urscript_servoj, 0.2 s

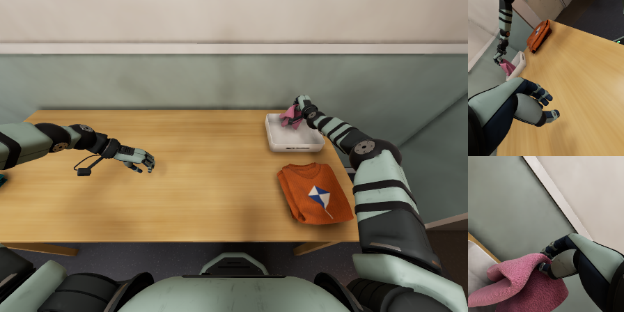R joints 96 25 34 43 -11 14 -43, 811 -311 151, 67 1 -74, 74 0 67, 5, tips 8 33 103, 18 49 106, 3 51 106, -11 45 103. L joints 150 49 0 100 9 -49 -112, 442 330 132, 0 1 -100, -18 98 1, 20, tips 12 -23 104, 18 -56 105, 4 -55 105, -11 -56 102. Torso joints 692. Base. Head 0 52. Camera 130 1 618, 61 0 -79, 0 -100 0
servoj([1.6744, 0.4435, 0.5982, 0.7421, -0.1932, 0.2380, -0.7501]) # right
rq_move(240) # right
set_thumb([0.008, 0.033, 0.103]) # right
set_index([0.018, 0.049, 0.106]) # right
set_middle([0.003, 0.051, 0.106]) # right
set_ring([-0.011, 0.045, 0.103]) # right
servoj([2.6263, 0.8603, -0.0055, 1.7539, 0.1569, -0.8637, -1.9557]) # left
rq_move(193) # left
set_thumb([0.012, -0.023, 0.104]) # left
set_index([0.018, -0.056, 0.105]) # left
set_middle([0.004, -0.055, 0.105]) # left
set_ring([-0.011, -0.056, 0.102]) # left
set_torso([0.692])
set_base([0.000, 0.000, 0.0000])
set_head([0.0004, 0.9082])

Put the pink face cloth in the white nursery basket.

servoj([1.6987, 0.4696, 0.5857, 0.8173, -0.1987, 0.2711, -0.7635]) # right
rq_move(255) # right
set_thumb([0.014, 0.051, 0.095]) # right
set_index([0.017, 0.037, 0.101]) # right
set_middle([0.004, 0.044, 0.102]) # right
set_ring([-0.011, 0.043, 0.102]) # right
rq_move(195) # left
set_base([0.000, 0.000, -0.0001])
